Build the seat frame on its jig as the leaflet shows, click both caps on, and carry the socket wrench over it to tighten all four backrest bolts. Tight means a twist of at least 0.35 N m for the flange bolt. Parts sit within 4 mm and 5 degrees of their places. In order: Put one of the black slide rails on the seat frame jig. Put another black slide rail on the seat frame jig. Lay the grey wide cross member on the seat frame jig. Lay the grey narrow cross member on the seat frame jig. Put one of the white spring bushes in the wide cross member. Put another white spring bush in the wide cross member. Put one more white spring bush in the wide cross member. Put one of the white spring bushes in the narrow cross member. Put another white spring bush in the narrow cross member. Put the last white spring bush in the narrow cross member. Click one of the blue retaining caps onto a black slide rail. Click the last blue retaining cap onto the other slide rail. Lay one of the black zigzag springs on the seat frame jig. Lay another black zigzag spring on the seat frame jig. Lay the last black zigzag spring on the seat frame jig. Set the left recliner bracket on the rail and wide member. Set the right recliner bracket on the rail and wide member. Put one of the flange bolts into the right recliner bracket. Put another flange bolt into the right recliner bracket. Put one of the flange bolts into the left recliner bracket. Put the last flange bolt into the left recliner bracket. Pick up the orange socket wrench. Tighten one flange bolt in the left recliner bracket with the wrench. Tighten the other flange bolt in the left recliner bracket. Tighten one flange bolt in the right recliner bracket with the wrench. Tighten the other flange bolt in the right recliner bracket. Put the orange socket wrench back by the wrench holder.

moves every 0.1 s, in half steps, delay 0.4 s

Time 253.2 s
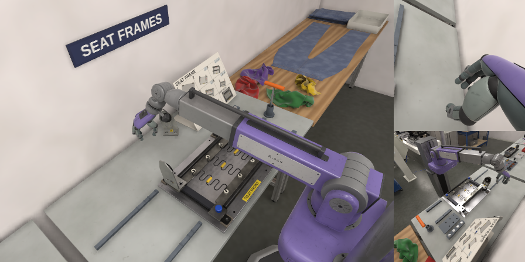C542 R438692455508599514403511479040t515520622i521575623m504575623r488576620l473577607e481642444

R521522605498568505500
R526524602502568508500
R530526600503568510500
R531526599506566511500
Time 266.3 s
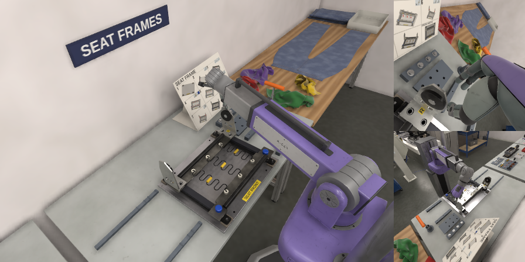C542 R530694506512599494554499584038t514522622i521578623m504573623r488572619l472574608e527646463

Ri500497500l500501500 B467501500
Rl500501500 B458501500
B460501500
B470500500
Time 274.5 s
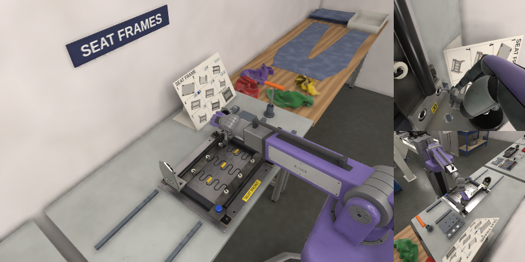C542 R522724500535573559414500552000t515535622i516562622m507533575r492529567l483531560e545680440

Ri500496499m500500502
R502500499
R504504498503498501500
R504504498
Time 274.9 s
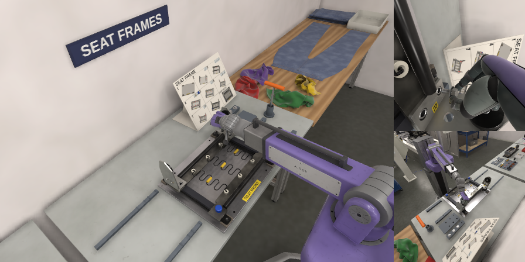C542 R522724500535573558415500552000t515535622i516562622m507533576r492529568l483531561e545681440

R504502498
hold
hold
hold
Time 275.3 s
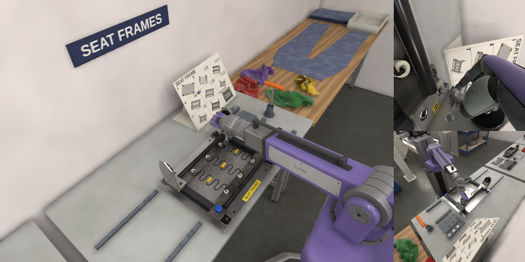C542 R522725500535573559414499551000t515535622i516562622m507533577r492530570l483530562e545681440

R502502499
R502506499
R500508500
R500508500
R502508499
R502508499
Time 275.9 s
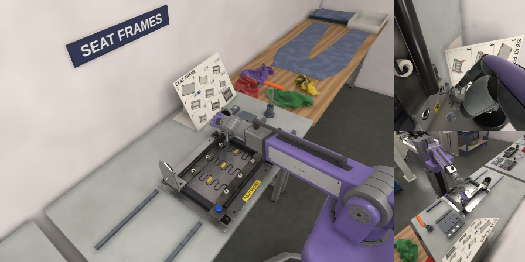C542 R522726500535573559414499551000t515535622i516562622m507533577r492530570l483530562e546682439

R502508499
R500508500502500499500
R502508499
R502510499
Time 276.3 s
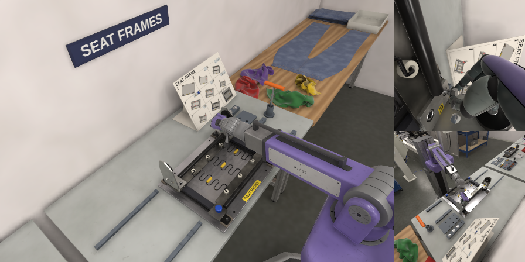C542 R522728500535573559414499551000t515535622i516562622m507533577r492530570l483530562e546684440

hold
hold
hold
hold
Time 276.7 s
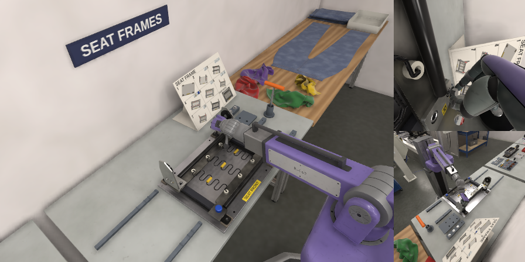C542 R522730500535572560414499551000t515535622i516562622m507533577r492530570l483530562e545685439

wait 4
R500496500t501503499i501497499
R500494500t500501500i500499500r500500499l500500501
R502494499t500499500i500501500r500500501l499500500
R502494499r499500500l501500500
R502490499t500499500i500501500r500500499l501500500
R503484501i500502500r500500499l501500500
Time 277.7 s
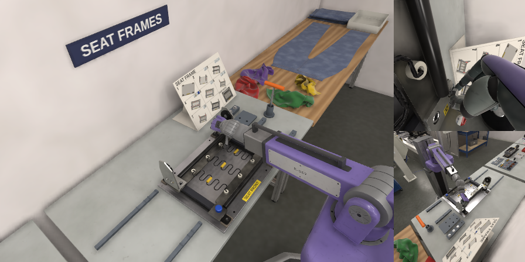C542 R522730500535572560414499551000t515535622i516563622m507533577r492530570l483530562e545686439

Rt500495500i500505501m500501502r500500502l500500502
R502494499t500493500i499505501m500501505r500501503l500501504
Rm500501506l500501505
Rm500501505r500501503l500502504
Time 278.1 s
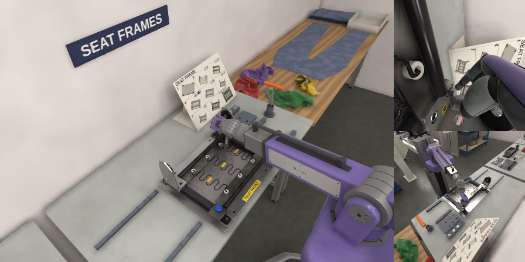C542 R522729500535572560414499551000t515534622i516563622m507533577r491530570l482530562e545685439

Rm500501503r500501503l500502504
R492490507496502502500t500501500i500498500m500501503r500501503l500501502
R474474519489506506500m500501503l500501502
R452472538479512512500r500500502l500500502
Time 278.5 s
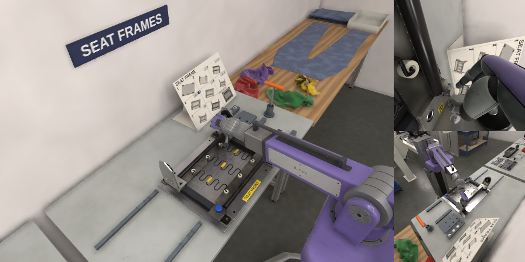C542 R522728500535572560414499551008t515528622i515569623m507534582r492530573l482531565e545684439

R437488555465518519500l500500503
R434500575457526526500l500500501
R446500589455534529500l501500501
R480492600458542532500
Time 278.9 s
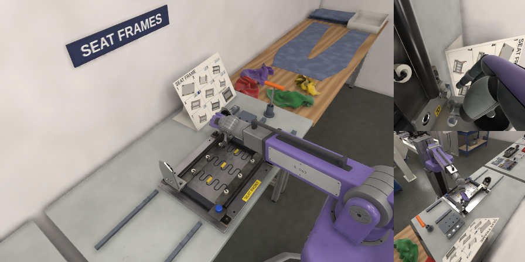C542 R521727501535573558415499552009t515527622i515568623m507535585r492531576l482532568e543681442

R521480605467548532500
R560482597472548536500
R588496577476544543500
R602516558479536548500
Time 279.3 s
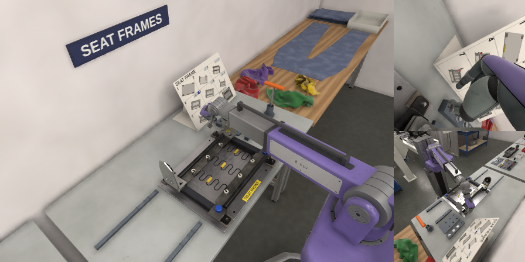C542 R507725515529591528426503567008t515528622i515567623m507536587r492531578l482532570e531674465

R605534545484530550500
R581544535488522541500
R553552526494514526500
R523542517498506513500
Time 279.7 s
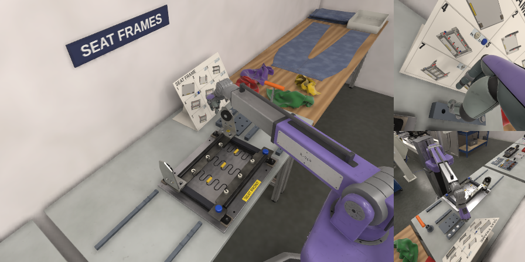C542 R515723533509600500450505586008t515528622i515567623m507536587r492531578l482532570e540670489

R508522507500502504500
hold
hold
hold
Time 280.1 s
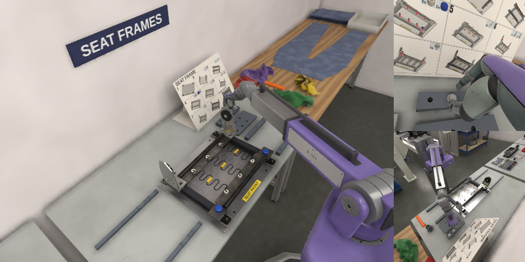C542 R530731540481598491464502593008t515528622i515567623m507536587r492531578l482532570e563680497

hold
hold
R499496498
hold
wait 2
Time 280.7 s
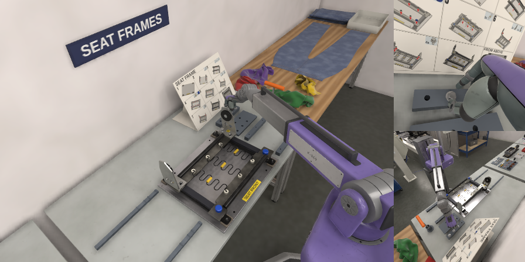C542 R532735542478597491465501594008t515528622i515567623m507536587r492531578l482532570e564683498

R497516504
R498532508501500502500
R498536508
R501526502
hold
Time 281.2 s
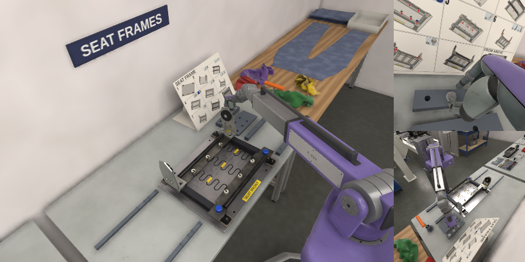C542 R531735542478597491465501594008t515528622i515567623m507536587r492531578l482532570e564683498

R501502497
hold
hold
Rt500504500i500496500
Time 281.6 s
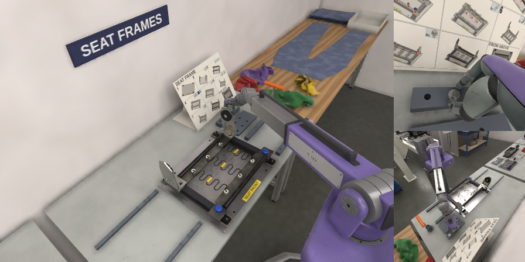C542 R531741543477597491465500594008t515528622i515567623m507536587r492531578l482532570e564689499

Rt500505500i501494499
Rt500505500
Rt500506500
Rt500506500i499506501
Rt500507499
Rt500508499
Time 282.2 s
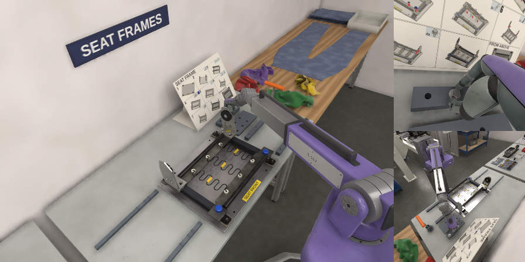C542 R531741543477597492465500594004t515530622i516563622m507536587r492531578l482532570e564689499

Rt500508499
Rt500508499
Rt500509499
Rt501509498
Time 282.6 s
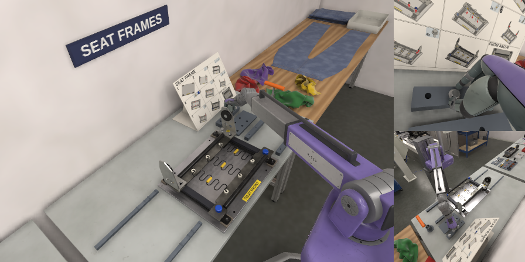C542 R531741543477597491465500594004t514533623i515568623m507536587r492531578l482532570e564689499

Rt500504499i500498500
Rt501507497i501493499m500500498r500500498l500500499
Rt501510496i501491499m500498496r500499496l501499497
Ri501492499m500498496l502499496
Rm500498496r500499496l502499496
